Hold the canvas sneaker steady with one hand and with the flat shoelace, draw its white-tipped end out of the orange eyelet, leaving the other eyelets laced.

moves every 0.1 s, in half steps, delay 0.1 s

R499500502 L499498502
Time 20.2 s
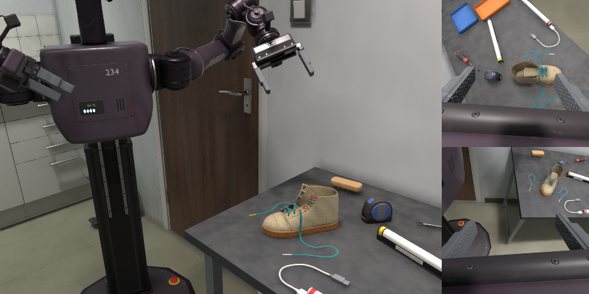C520 R410541451572560535560472425110e295537452 L542544484531567433406534490110e504529596

B500499503
B502497512
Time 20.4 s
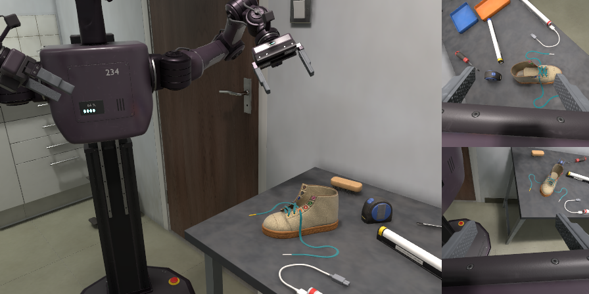C520 R410541451572560535560472425110e295537452 L542544484531567433406533490110e504529596

R497498503 B504493525
B506490537
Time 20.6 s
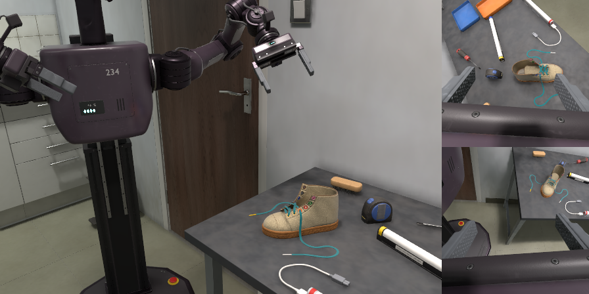C520 R411541451571560537562472427110e296537450 L542544487533567434407533488110e503529597

B507488547
L496498500 B508485556
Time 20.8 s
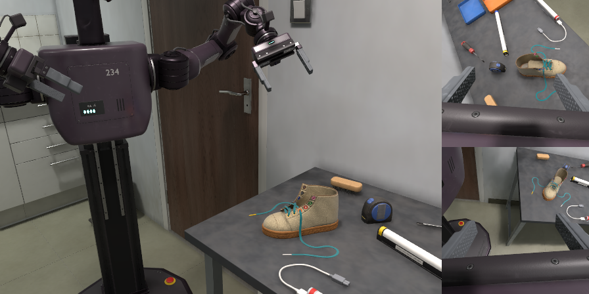C520 R414541449568560541567472431110e299537442 L543544494537567436408533482110e498529601

B510483563
B511482569
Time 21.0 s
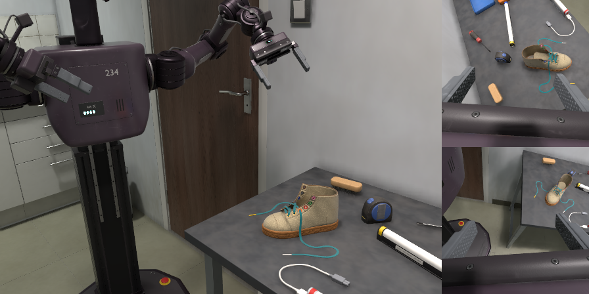C520 R419541448564560547573472437110e305537431 L544545504543568440410533473110e489529606

B511481574
B512481575
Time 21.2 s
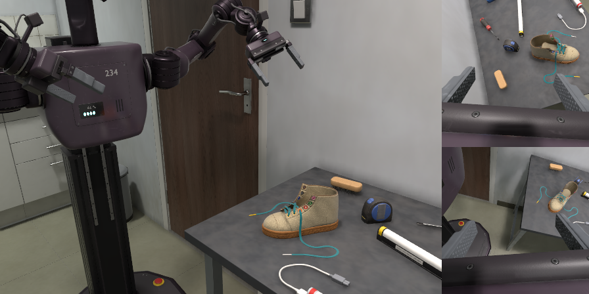C520 R425541447559560554579472446110e314537418 L543544516549567445413534463110e478529611

B512481575
B511481572
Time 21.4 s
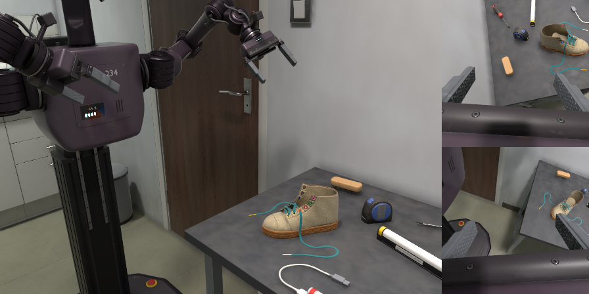C520 R432541446552560561585472455110e324537404 L540544529555567451418534454110e465529616

B510482568
B510484561
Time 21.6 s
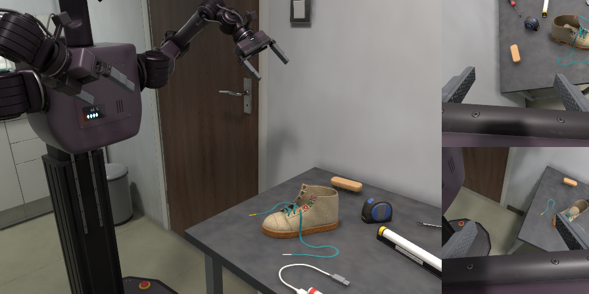C520 R439541446545560566589472465110e336537392 L537544540560567457424533445110e452529618

B509486553
B507489543
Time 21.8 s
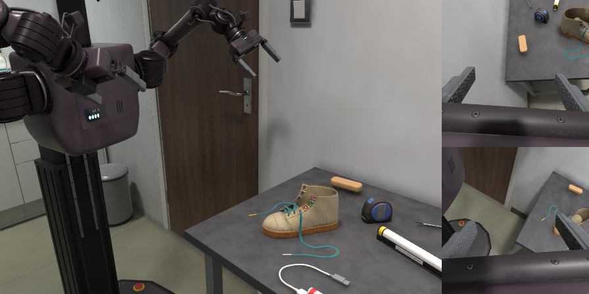C520 R444541447539560570592472473110e348537384 L533544549564567463429534438110e441529620

B504492532
B503495521
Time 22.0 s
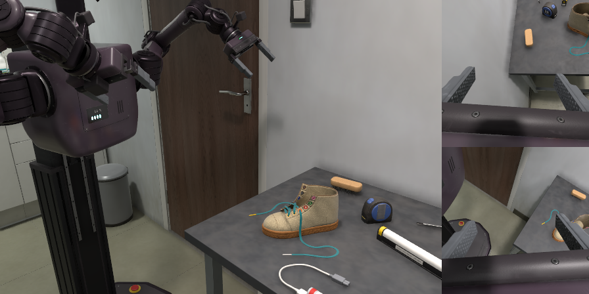C520 R448541447534560572594472479110e356537378 L531544555566567467433534434110e433529620

B501497509
hold
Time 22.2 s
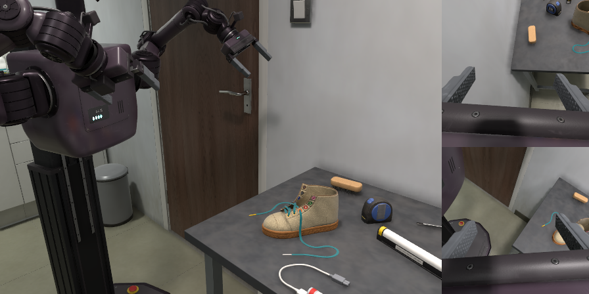C520 R449541448532560573594472482110e361537375 L529544558567567469435534432110e429529620

hold
hold
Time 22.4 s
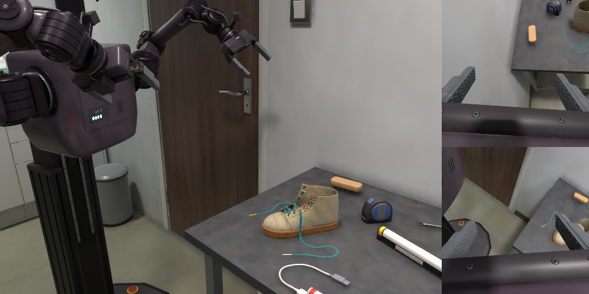C520 R449541448532560573594472481110e361537375 L529544558567567469435534432110e428529620

hold
R513506501500504500500 L505504489499502502497
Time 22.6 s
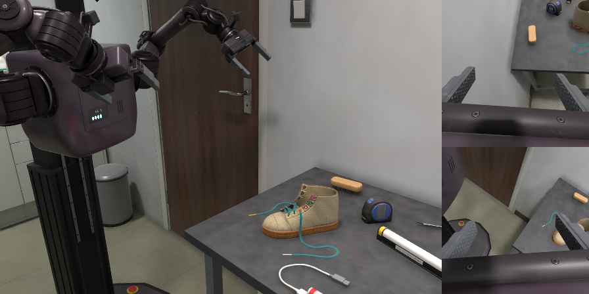C520 R449541448532560573594472481110e361537375 L529544558567567469435534432110e428529620

R529514500501510503500 L513512475499504502487
R555526499503518503500 L524524456498506505500
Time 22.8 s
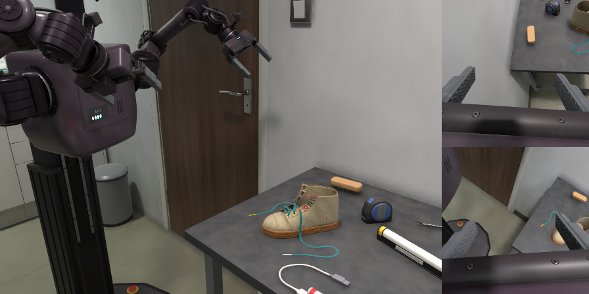C520 R451542448534560572594472479110e362537375 L530545556566568468434533433110e429529620

R579538501505526504500 L534532439497508507478
R590548501504530506500 L537538427497508507500
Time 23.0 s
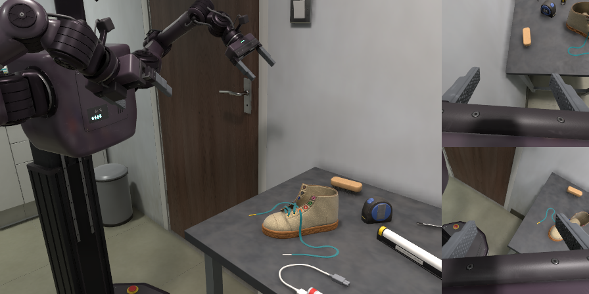C520 R458545448538560570592474471110e365538374 L533548551563569466431530434090e435528620

R591554502504530506500 L535542423497508507491
R586558504504532506500 L529542421497508507500
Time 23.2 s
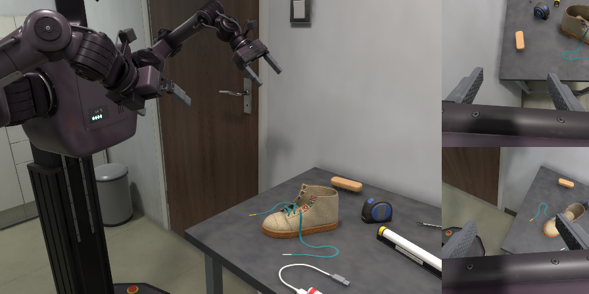C520 R469551448544560567589478461110e372539373 L538553542560571463428527436081e444527619

R582562504504534506500 L521542420497510507491
R579566505505534504500 L516546422497510507500
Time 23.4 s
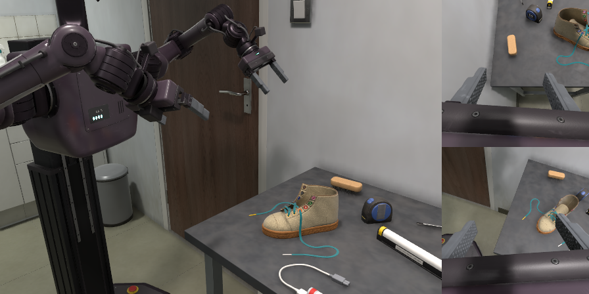C520 R479558449550560562585481450110e379541373 L541558533557572460425524438072e455529617

R575570508505534504500 L512548420495508506491
R571574508506534507500 L508548418495508506500
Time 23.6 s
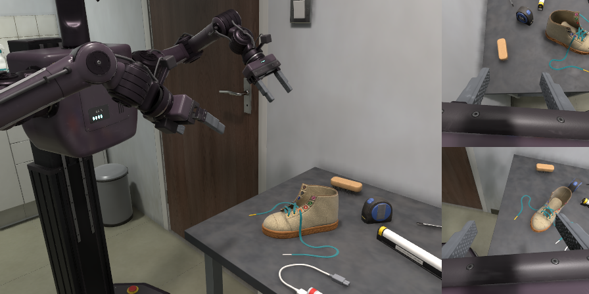C520 R488565449556560556578483440110e385544373 L543564524553573457422521441063e465533613

R565576507506536507500e553528513 L504548418497508507490
R557576506504536506500e547524513 L498550418497508507500
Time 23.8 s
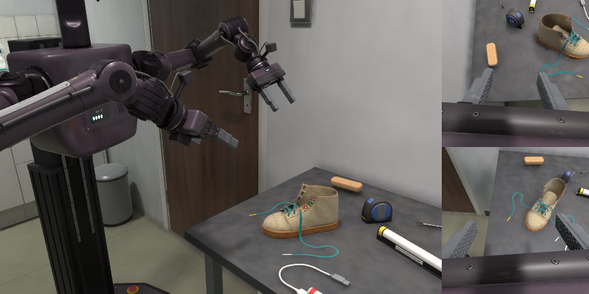C520 R496574450561561550570487430110e391547374 L545569515549574454420518443054e473538609

R550576505504536506500 L491550417497510507490e562552445
R542572504506536507500 L488546415497510507500e554548443
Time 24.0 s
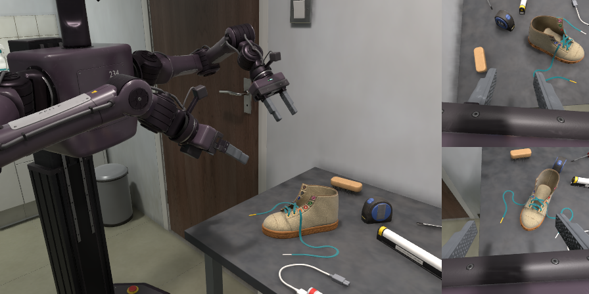C520 R502583451566562542560490421110e397550376 L544576506545575452417514445044e481544604

R536568503506536507500 L484540414497510507489e551542442
R530570501504536506500 L477542415496510509500
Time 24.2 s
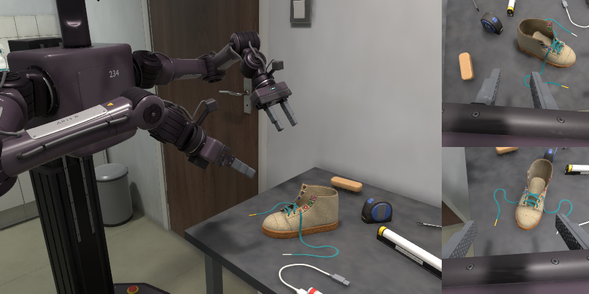C520 R507590452569563535549494413110e401553378 L543580496541576449415511449034e487550598

R524572500504536506500 L474538416496510509489
R522568499504536506500 L472546421496510509500
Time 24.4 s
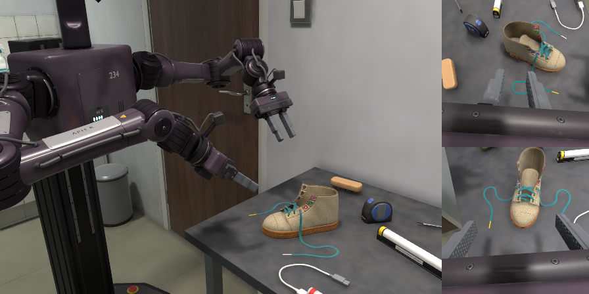C520 R511598452572565526537496407110e406557380 L541585487536576446413507452023e492554592

R524572500506534507500 L471556428496510509495
R540570505503522503500 L479562435497508507500
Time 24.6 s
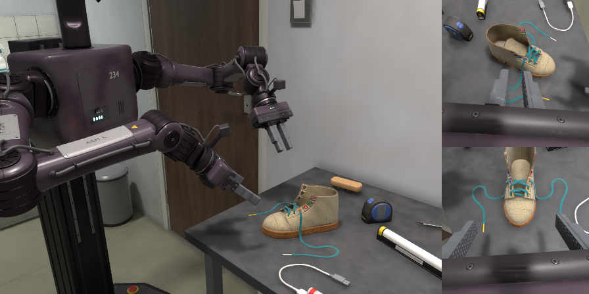C520 R513606452573566518524499403110e410561383 L538591478531577444411503455014e495558586

R551566510 L488560444498506504500
R542548508 L497546459497504501500
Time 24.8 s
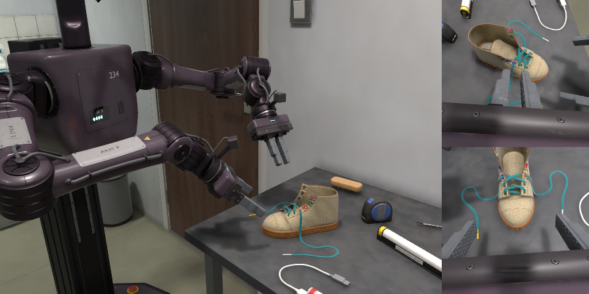C520 R519614453573567513518500402110e414565386 L537598471527577442409501458014e497562581

R528528506 L502528477
R512510503 L500512489
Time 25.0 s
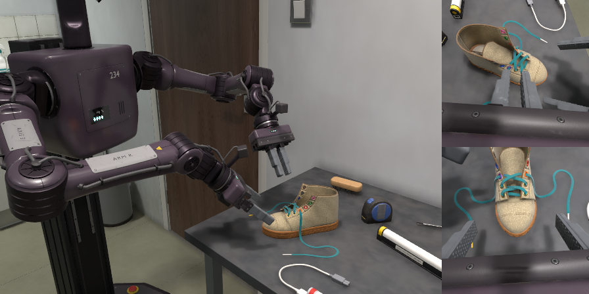C520 R523619453573567513518500402110e417567389 L537603467526577442409500459014e498565578

L499500497
L498496499500500500500
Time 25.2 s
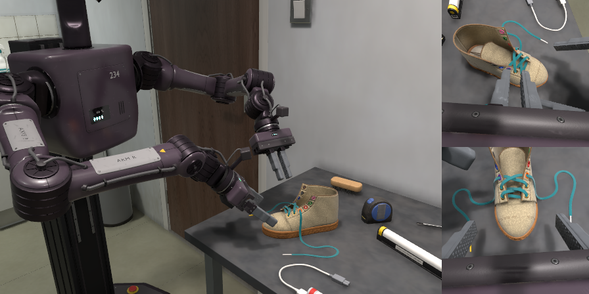C520 R524620454573567513518500402110e418568390 L537604467527577441409500459014e498566577

hold
hold
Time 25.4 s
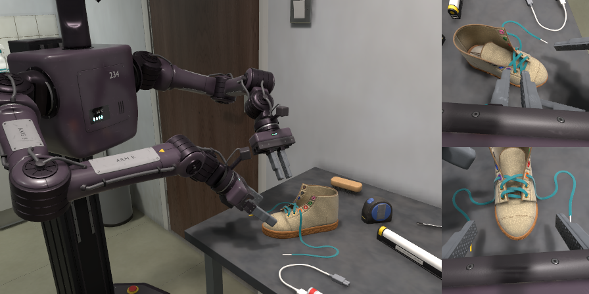C520 R524620454573567513518500402110e418568390 L537604467526577441409500459014e498566577

L496498500
hold
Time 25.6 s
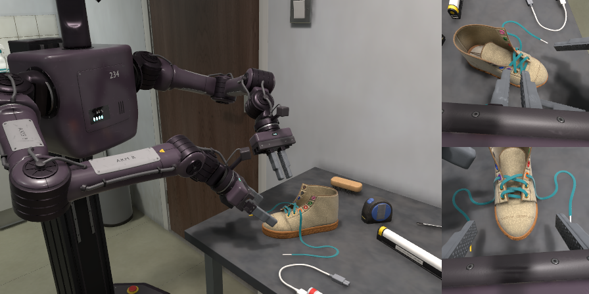C520 R524620454573567513518500402110e418568390 L537604467526577441409500459014e498566577

R496496500
hold
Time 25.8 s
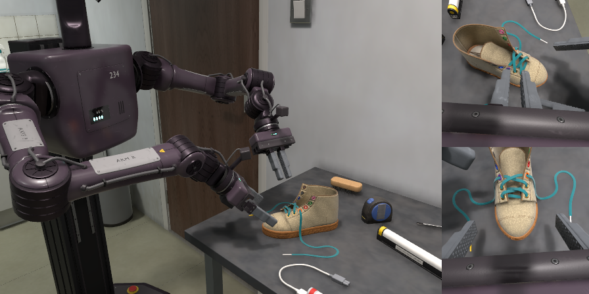C520 R524620454573567513518500402110e418568390 L537604467526577441409500459014e498566577

L498498499
hold
hold
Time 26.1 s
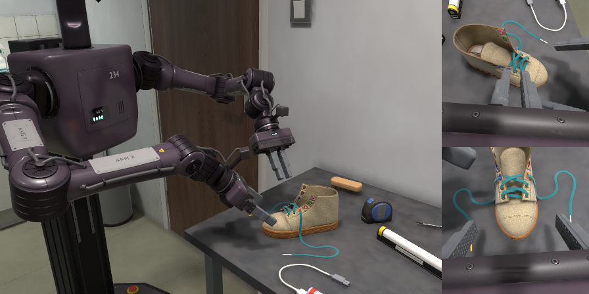C520 R524620454573567513518500402110e418568390 L537604467526577441409500459014e498566577

R504504500 L499500497
R513512501 L501504494
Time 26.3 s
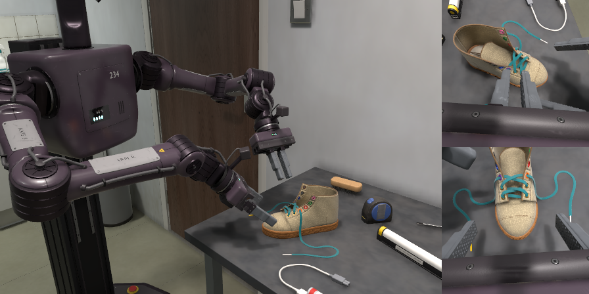C520 R524620454573567513518500402110e418568390 L537604467526577441409500459014e498566577

R527526503 L501512487
R540536505502500501496 L503516484
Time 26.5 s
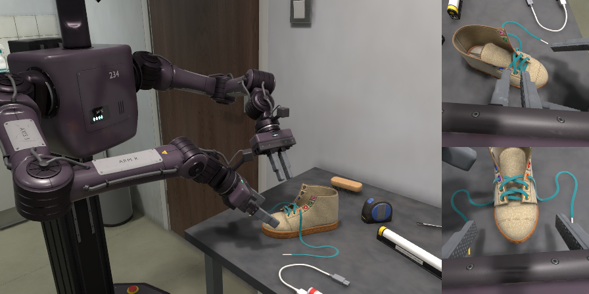C520 R527622454573567513518500402110e419569391 L538605466526577441409500459014e498566576

R543538506 L506518483
R541534507501502498500 L504518482
